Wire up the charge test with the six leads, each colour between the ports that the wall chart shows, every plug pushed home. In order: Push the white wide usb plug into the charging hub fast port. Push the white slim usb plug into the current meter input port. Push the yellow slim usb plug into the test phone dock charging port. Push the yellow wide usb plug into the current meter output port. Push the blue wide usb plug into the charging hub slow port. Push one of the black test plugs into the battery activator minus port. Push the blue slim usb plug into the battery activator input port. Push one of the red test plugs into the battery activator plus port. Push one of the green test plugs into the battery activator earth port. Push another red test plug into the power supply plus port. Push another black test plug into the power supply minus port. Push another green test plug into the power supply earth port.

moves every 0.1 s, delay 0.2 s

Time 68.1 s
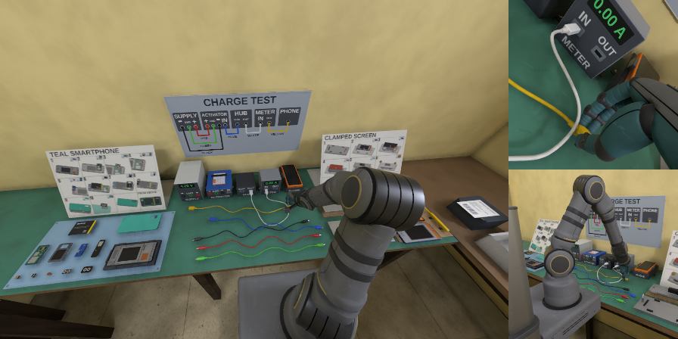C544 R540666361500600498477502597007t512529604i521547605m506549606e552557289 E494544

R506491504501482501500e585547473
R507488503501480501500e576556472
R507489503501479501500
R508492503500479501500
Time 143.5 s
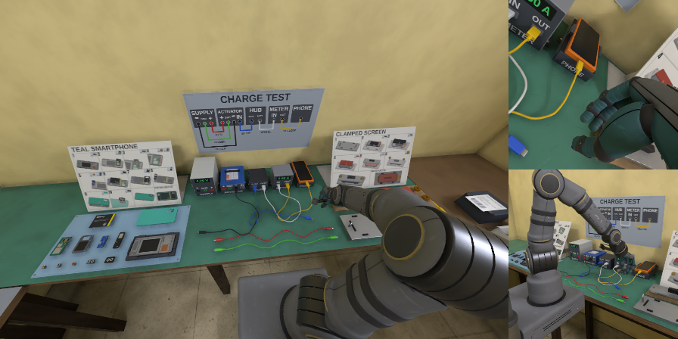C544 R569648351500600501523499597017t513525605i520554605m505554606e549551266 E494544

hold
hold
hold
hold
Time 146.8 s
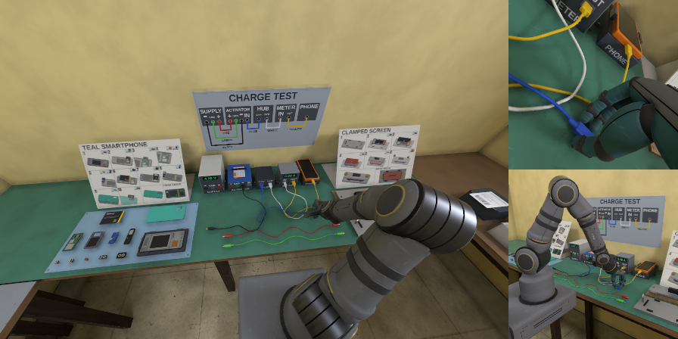C544 R567670352500600500522500597012t513527605i520552606m505551606e559558283 E494544

Rt499500499i500494499m500500499
Rt500511496i499494497m500495497
Rt502521492i498491496m499491495
Rt504528488i497489495m499487494
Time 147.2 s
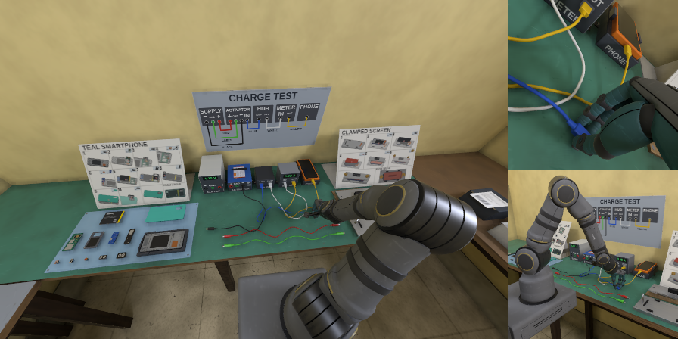C544 R567670352500600500522500597009t512527605i521548606m505549605e559558283 E494544

Ri497488495
hold
hold
Rt505525489i498490496m500487493
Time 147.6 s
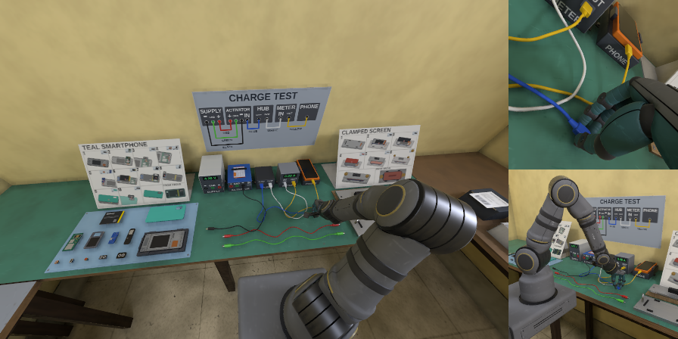C544 R567670352500600500522500597007t513529604i520548606m505548605e560558283 E494544

hold
hold
Rt503525489
Rt501525489
Ri498492497
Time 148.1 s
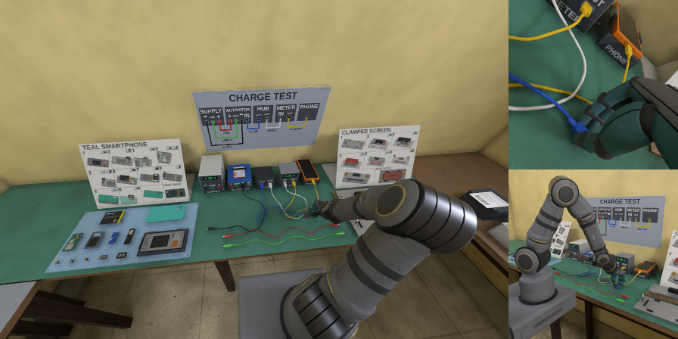C544 R567670352500600500522500597007t515529604i521549606m507548605e560558283 E494544

hold
hold
hold
R499492500
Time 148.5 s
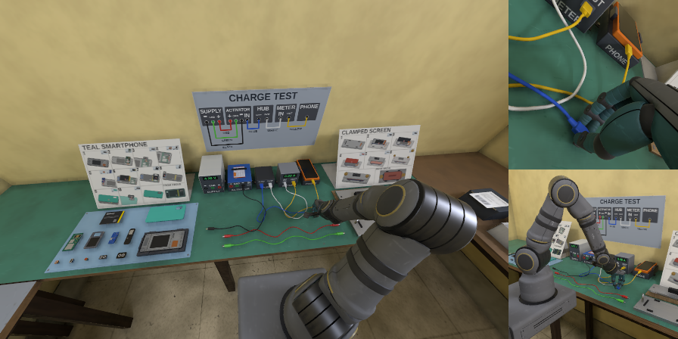C544 R567670352500600500522500597007t514529604i520549606m507548605e560558283 E494544

R497483500500499500500
R495473501500494500500t503525489
R492470501500488500500t502525489m498489494
R487470501500482500500
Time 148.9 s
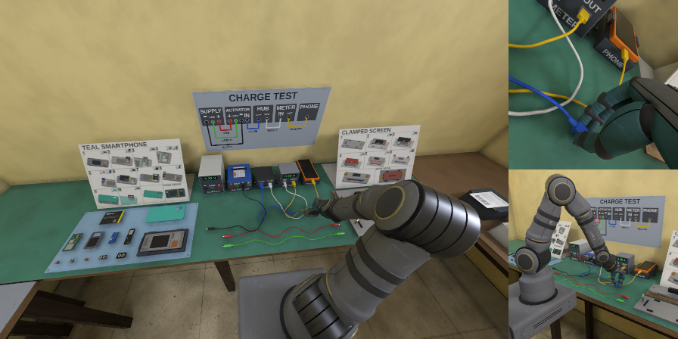C544 R565665352500600500520500598007t514529604i520549606m507548605e556555280 E494544

R482472502500480500500t501524489
R476477504500478500500t500524489
R471483506500477500500e511503489
R468490507500477501500
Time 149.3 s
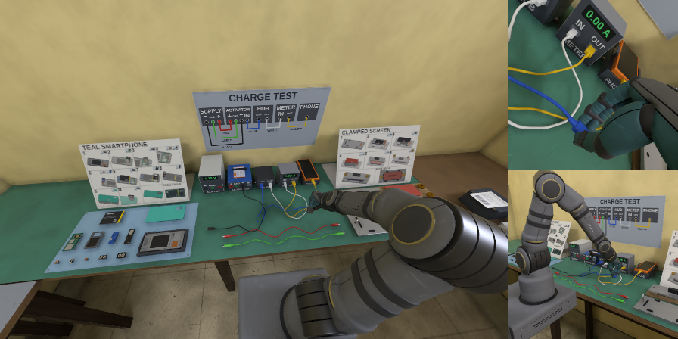C544 R559655352501600500496500600007t514530604i520549606m508549605e558554270 E494544

R466496507500477501500
R466499507500478501500
R465500507500478500500
R465500507500478500500
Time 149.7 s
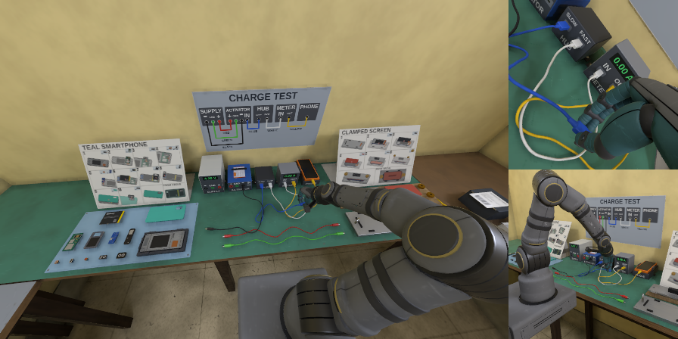C544 R547652355501600500466500594007t513530604i520549606m509549605e563556270 E494544

R465500507500477501500
R466500507500477501500
R466500507500478501500
R466500507500478500500
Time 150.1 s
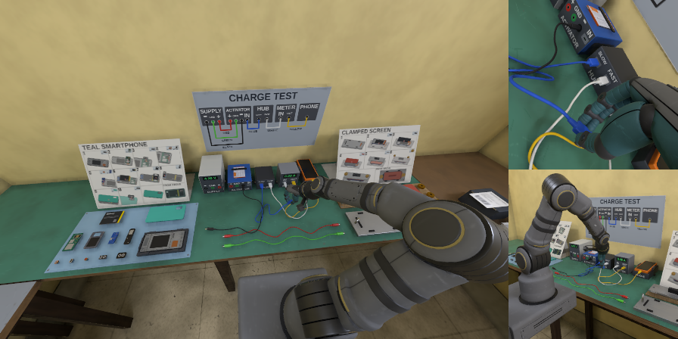C544 R533652357500600500440500580007t512530604i520549606m509550606e568560276 E494544

R465500506500478500500
R465500506500477500500
R465500507500478501500
R466500507500478501500
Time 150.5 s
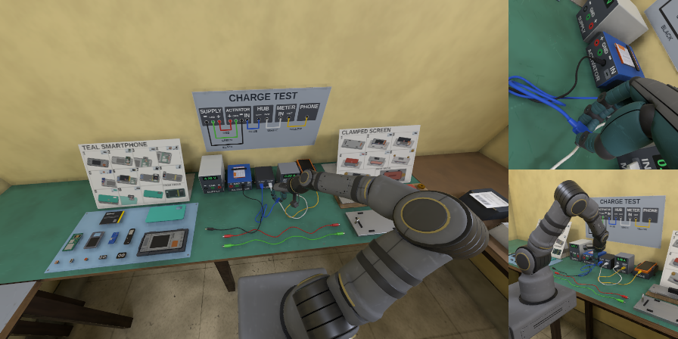C544 R520652359501600500420501560007t512530604i520549606m509550606e571565285 E494544

R466500507500478500500
R466500508500478500500
R466502509500478500500
R468504513500478501500
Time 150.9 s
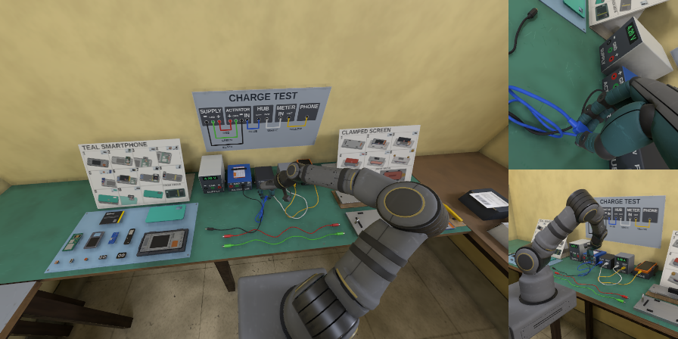C544 R507652362501600500406501534007t512530604i520549606m509550606e570572296 E494544

R470506516500477501500e484525536
R476509522500478500500e481529536
R482512525501478500500e479533535
R488515528501481500500
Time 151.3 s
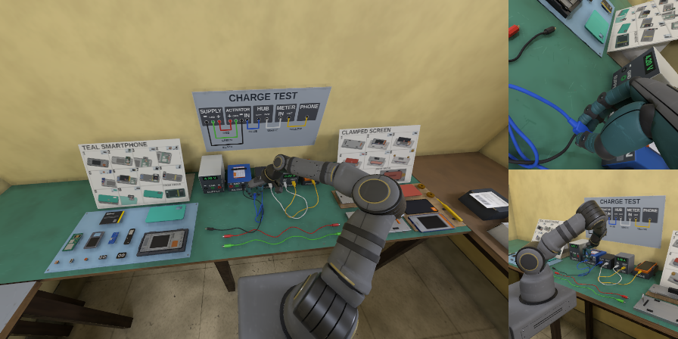C544 R496655368500600500400500505007t512530604i520549606m509550606e565581310 E494544

R492515529501484500500
R495512525500490500500
R497509520
R499504512
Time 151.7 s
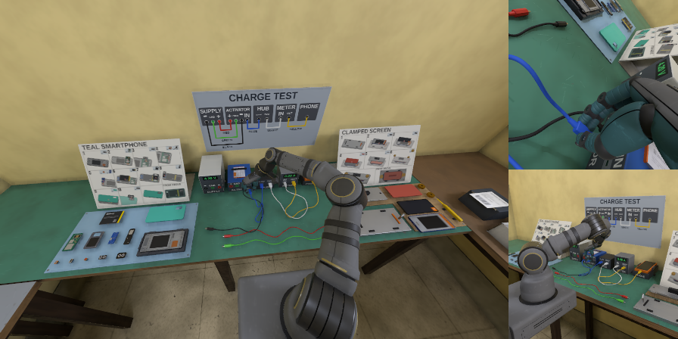C544 R493660378500600500401500484007t512530604i520549606m509550606e557594320 E494544

hold
hold
hold
hold
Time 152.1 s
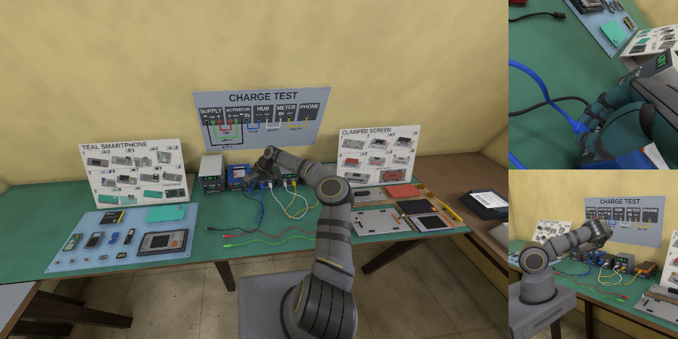C544 R492661381500600500401500483007t512530604i520549606m509550606e554597322 E494544

R501499501503505504500
R502499502505509508500
R503499502506512510500
R502499502506512510500
R501499503504508507500
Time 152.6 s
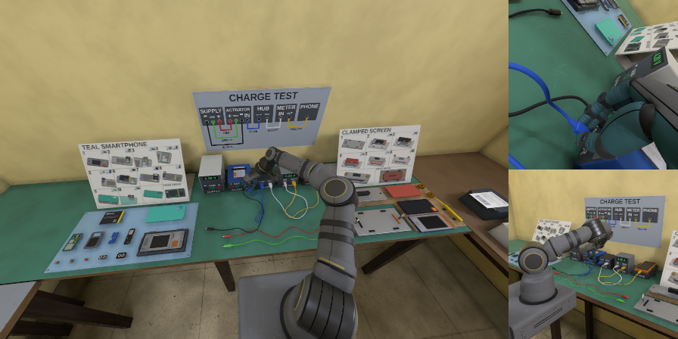C544 R492661382494600504401495490007t512530604i520549606m509550606e560596320 E494544

R500499504502504504500
R500500504
R500499502
R501500501
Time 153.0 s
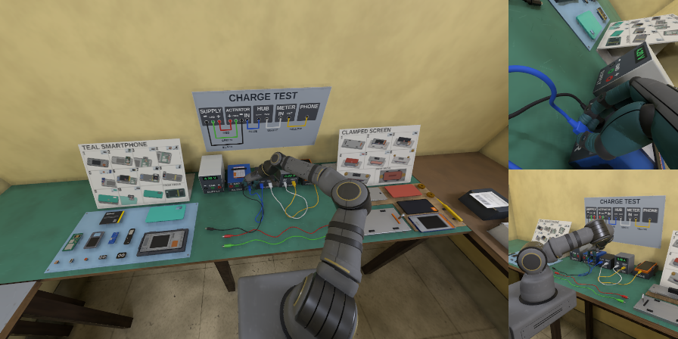C544 R492661383487599509401487499007t512530604i520549606m509550606e564596318 E494544

R501501501
R500500501
R499498502
R499499502
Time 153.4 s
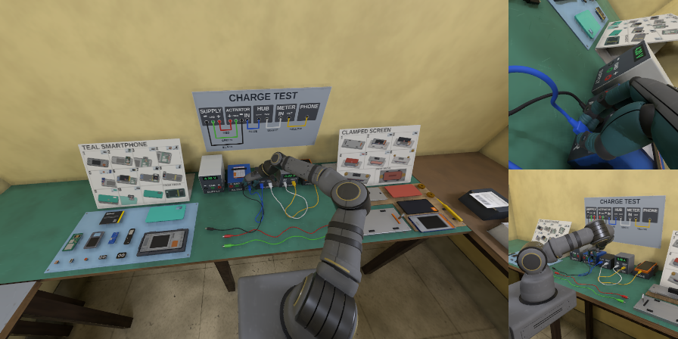C544 R492661383487599509401487499007t512531604i520549606m509550606e564597318 E494544

R500501502
R501501502
R501500503
R501499503
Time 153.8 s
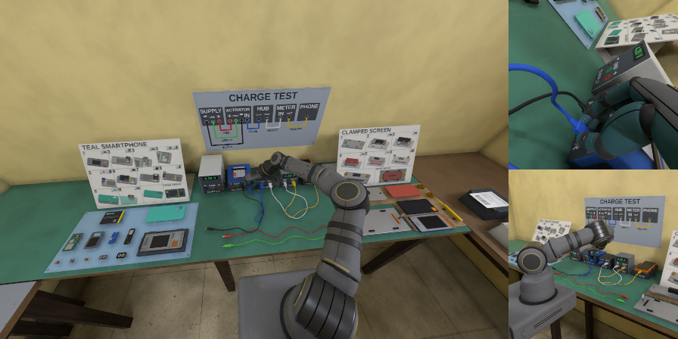C544 R492661384487599509401487499007t512530604i521549606m509550606e563597318 E494544

hold
hold
hold
R501500504
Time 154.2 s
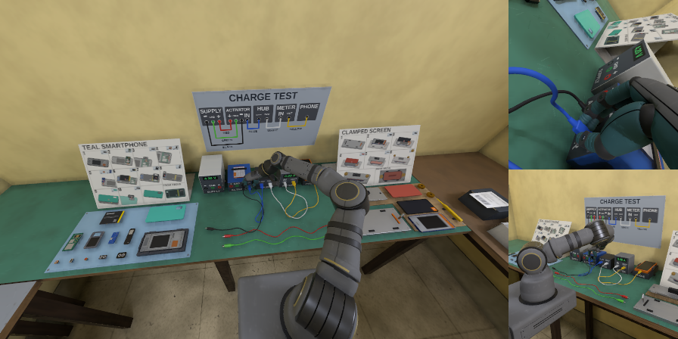C544 R492661384487599509401487499007t512531604i521549606m509550606e563597319 E494544

R501500506
R501500507
R501500508
R500501508
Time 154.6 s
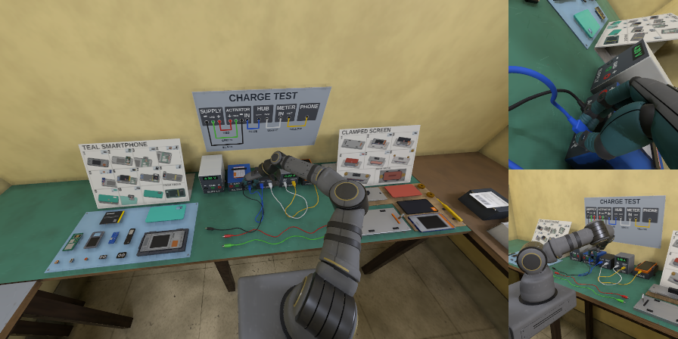C544 R492661385487599509401487499007t513531604i521549606m509551606e563598319 E494544

R500501508
R501501506502501500500
R501501506503501500500
R501501506504500500500
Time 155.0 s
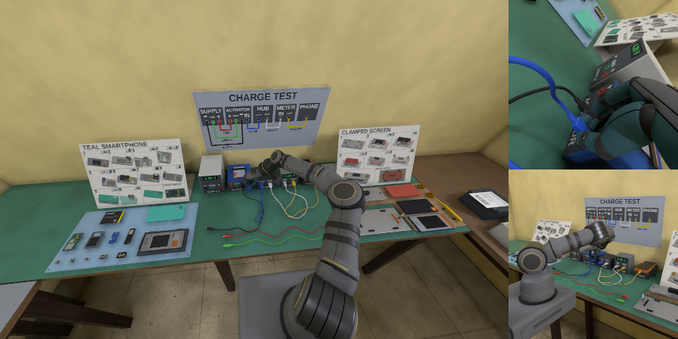C544 R492661386487599509401487498007t513531604i521550606m509551606e562598320 E494544

R501501506504500501500
hold
R500500505
R500500502
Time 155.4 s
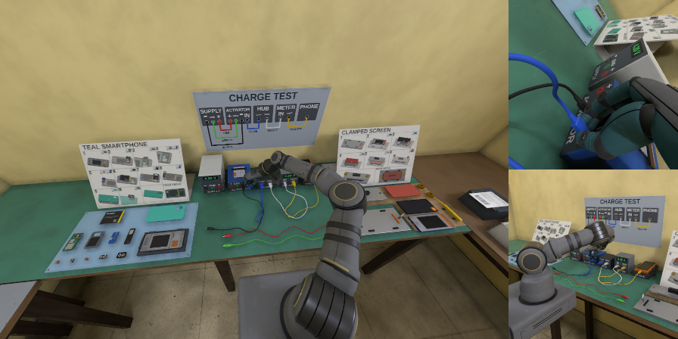C544 R492661387486598513401486498007t513531604i521550606m509551606e563598319 E494544

R500500500
R500500498
R500500497
R500500497
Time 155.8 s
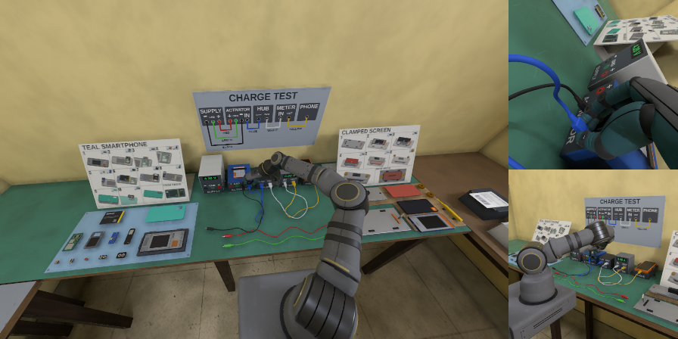C544 R492661386486598514401486498007t512531604i521550606m509551606e564598318 E494544

hold
hold
hold
Rt504517493i499493497m497489495
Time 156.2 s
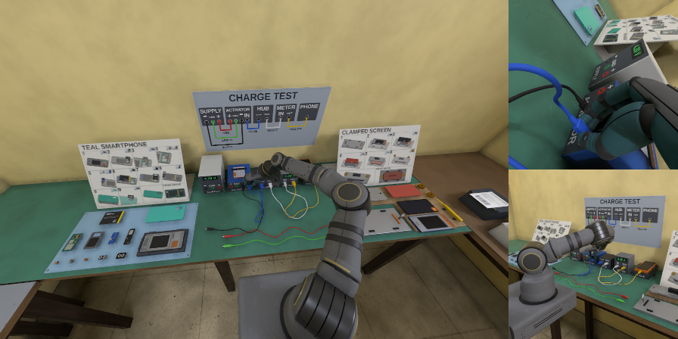C544 R492661385486598514401486498007t511531603i521550606m509551606e564597318 E494544

R500499499t501506498i500498499m499496498
R500498499t500499500i500501500m500501500
R500497498t500499500i500502500m500501500
R500491495t500499500m500502500
R501485492t500499500i500503500m500502500
R502479483500501500500t500497500i500504500m501504500
R505477474499503500500t501497500i499503500m499503499
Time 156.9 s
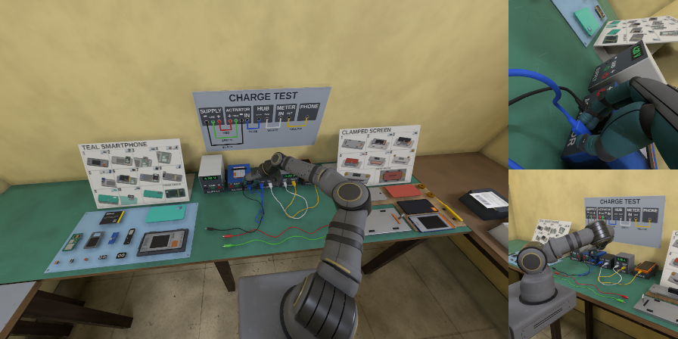C544 R492659384486598514401486498011t511529604i521552606m509553606e565595317 E494544

R511479464498509500500t501497500m498501499e519464468
R520485459497516500500i499500500m497499500
R532491462497520500500t501499501m498499500
R542496468496522500500m498499500
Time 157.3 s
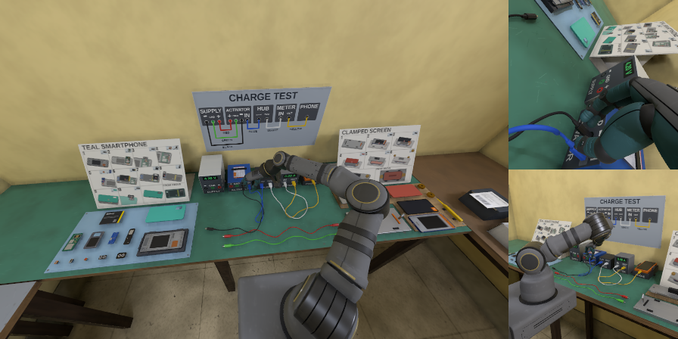C544 R495651374487598514401486506017t512526604i520555606m508556605e572583306 E494544

R548498476496522500500
R551499480496522500500
R552500482496521500500
R552500482496521500500
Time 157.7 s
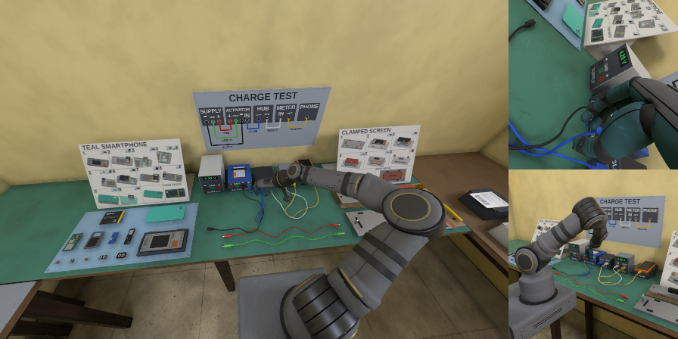C544 R510650362491599514407487534017t512525605i520555606m506555605e579573287 E494544

R551500482496522500500
R551500482496522499500
R552500482496522499500t500499500
R552500482496521499500
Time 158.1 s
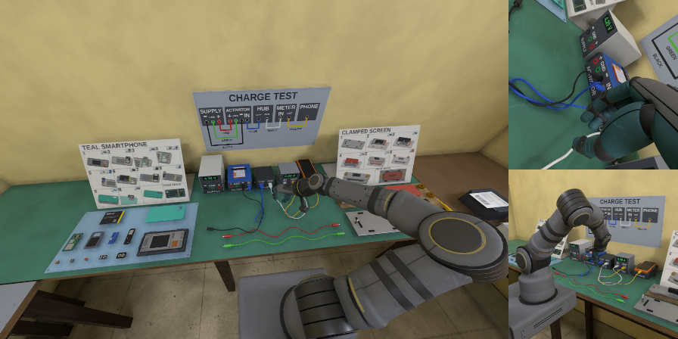C544 R530650355494599511420489559017t512525605i520554606m506555605e580569271 E494544

R552500482496522500500
R551500482496522500500
R551500483497522500500
R551501483497521499500
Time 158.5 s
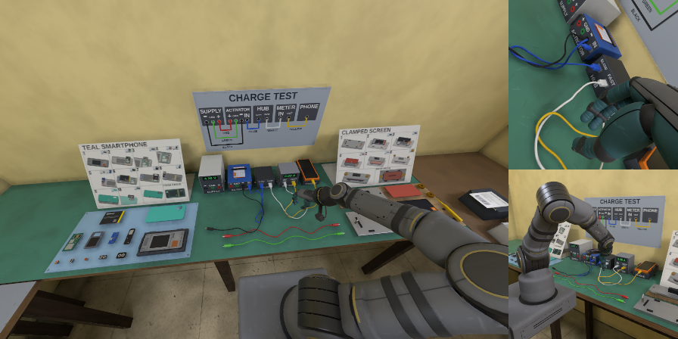C544 R550650348497600508440492580018t512524605i520554606m506555605e577565257 E494544

R552502484496522499500
R552505486496522499500
R549509490496521500500
R544512494497518500500
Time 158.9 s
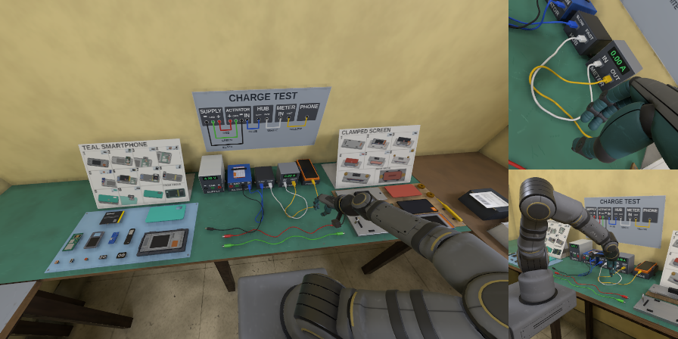C544 R569650342499600504465496594018t512524605i520554606m506555605e572563250 E494544

R535514499498513499500
R526513501499508499500
R515509501499504499500
hold
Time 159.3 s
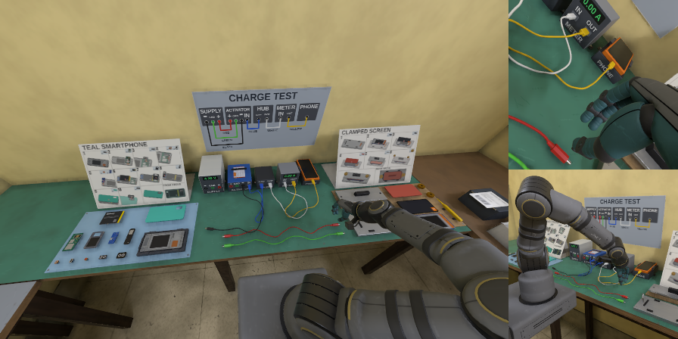C544 R585655339500600501486499599018t512524605i520554606m506555605e574563252 E494544

hold
R499500501
hold
R499501501t501498500i500502500m500501500
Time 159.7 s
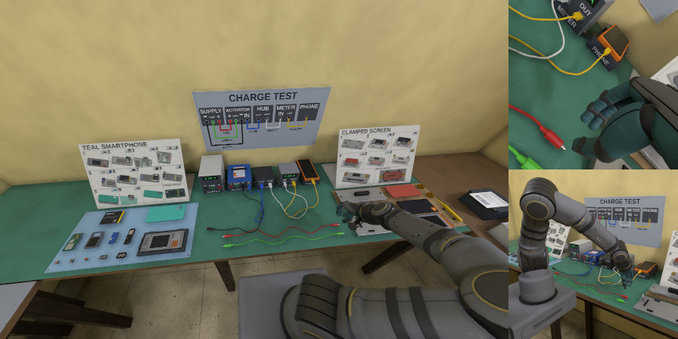C544 R587656339500600500488500599018t512524605i520554606m506555605e574564253 E494544

R498508500
R496517500
R495523500
R495525500
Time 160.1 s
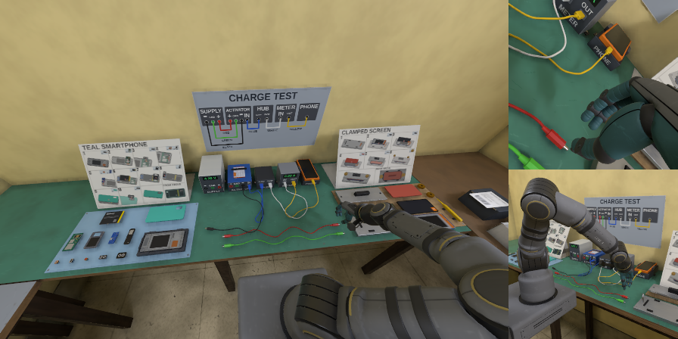C544 R586659339500600500488500599021t513522605i520556606m506556605e575565254 E494544

R496523500
R498520501
R499515501
R500510501
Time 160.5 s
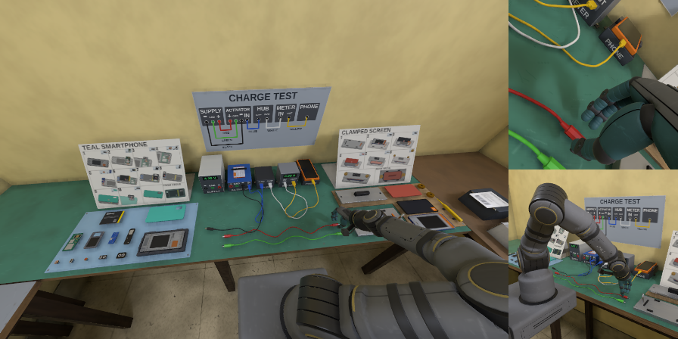C544 R585668339500600500488500599021t513522605i520556606m506556605e580568257 E494544

R499505500
hold
hold
R500501501
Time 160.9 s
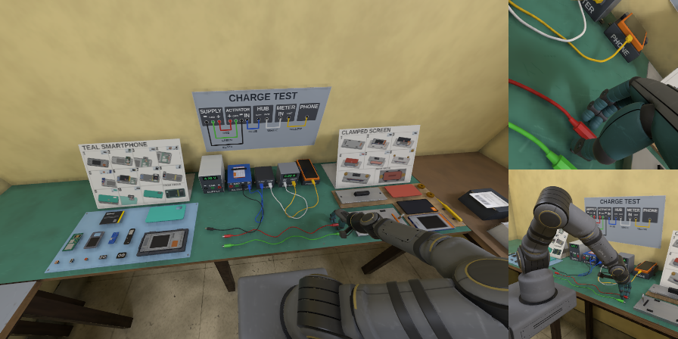C544 R585670339500600500488500599021t513522605i520556606m506556605e581569258 E494544

hold
Rt500504500i500496500m500497500
Rt500506500i500494500m500494500
hold
R500501501t500507500i500494500m500494500
Rt500507500i500494500m500494500
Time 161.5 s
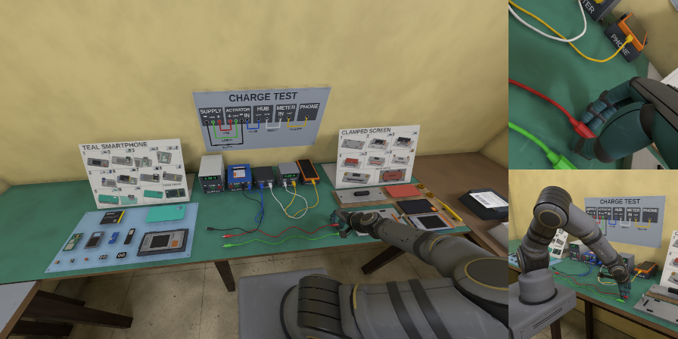C544 R585670339500600500488500599015t513524605i520552606m506551606e581569258 E494544

R500501501t500508500i500494500m500494500
Rt500504499i500494500m500499500
Rt501515495i499495498m499495497
Rt502524490i498490495m499491494
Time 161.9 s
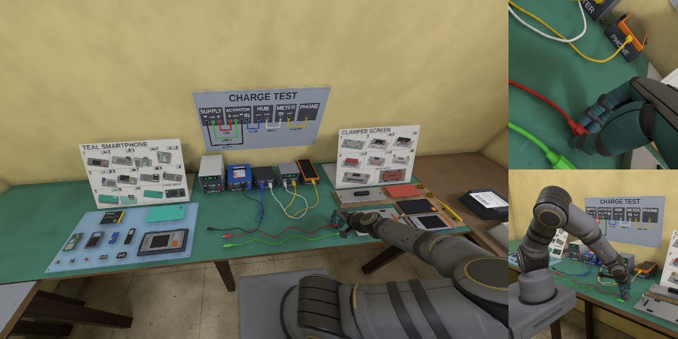C544 R585670339500600500488500599009t513526606i520547607m506547606e581569258 E494544

Rt503531485i497487492m498487492
Rt503529486i497486493
hold
Rt504528487
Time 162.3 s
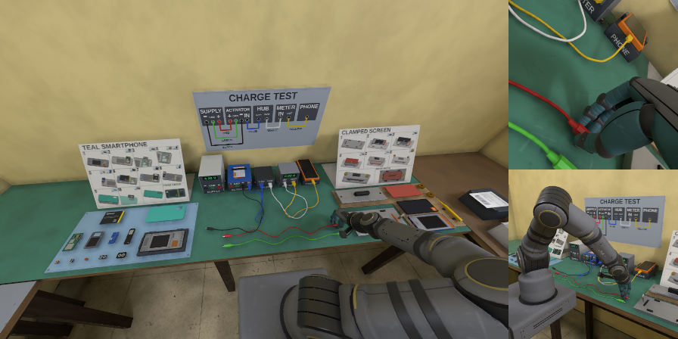C544 R585670339500600500488500599006t512528605i521547605m501546605e581569258 E494544

hold
hold
Rt504524490
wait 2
Rt503525490
